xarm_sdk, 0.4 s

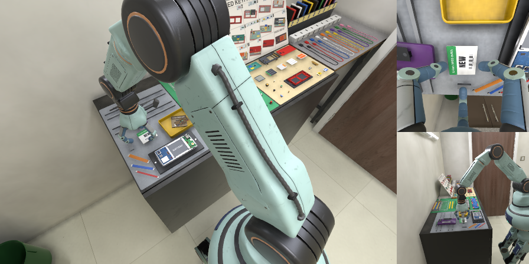R 493 113 32, -1 0 -100, -89 46 0, 66, tips 0 -41 143, 35 20 143, -35 21 143. Camera 29 169 643, 47 -33 -82, -57 -82 0
arm.set_servo_cartesian([493.1, 112.9, 32.4, 179.7, -0.3, -117.2])
arm.set_gripper_position(393)
arm.move_thumb(0.0, -40.8, 143.4)
arm.move_index(35.5, 20.5, 143.2)
arm.move_middle(-35.2, 20.9, 143.0)

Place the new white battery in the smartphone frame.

arm.set_servo_cartesian([494.5, 112.7, 18.1, 179.7, -0.2, -117.2])
arm.set_gripper_position(392)
arm.move_thumb(0.0, -41.5, 142.7)
arm.move_index(35.4, 20.9, 143.0)
arm.move_middle(-35.6, 21.1, 143.4)
